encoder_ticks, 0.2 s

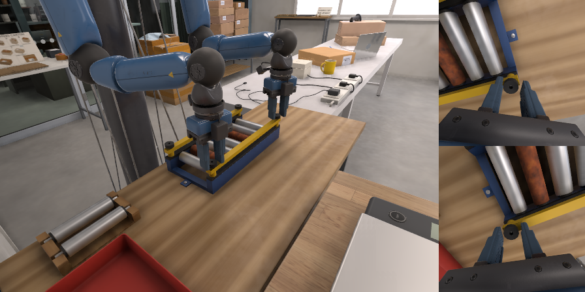R joints -14 3 96 0 -99 28, 442 -128 96, 0 0 -100, 24 97 0, 34. L joints 0 2 97 0 -99 -28, 449 212 96, 0 0 -100, 47 88 0, 34. Torso joints 845. Base. Camera 766 -497 435, -54 66 -52, 79 61 -4
1892,2077,3142,2046,926,2361,34,2043,2070,3149,2049,927,1735,34,845,0,0,2048

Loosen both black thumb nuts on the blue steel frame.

1892,2078,3139,2047,926,2697,34,2043,2071,3147,2050,927,1399,34,845,0,0,2048
